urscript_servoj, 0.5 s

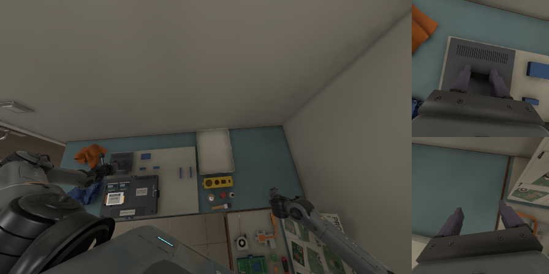R joints 45 57 -97 106 -38 -61 -21, 367 -345 178, 35 -31 -88, -64 -77 1, 80. L joints 0 67 -96 64 30 -13 -60, 138 647 58, 43 25 -87, 50 -87 0, 43. Torso joints 706. Base. Head 25 68. Camera 212 24 1014, 34 16 -93, 42 -91 0
servoj([0.7786, 1.0007, -1.6855, 1.8491, -0.6659, -1.0578, -0.3692]) # right
rq_move(38) # right
servoj([0.0051, 1.1756, -1.6696, 1.1208, 0.5297, -0.2199, -1.0428]) # left
rq_move(139) # left
set_torso([0.706])
set_base([0.000, 0.000, 0.0000])
set_head([0.4366, 1.1864])

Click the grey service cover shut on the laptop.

servoj([0.7788, 1.0019, -1.6860, 1.8498, -0.6653, -1.0578, -0.3697]) # right
servoj([-0.0431, 1.3068, -1.6905, 1.3572, 0.6201, -0.3065, -1.1092]) # left
rq_move(157) # left
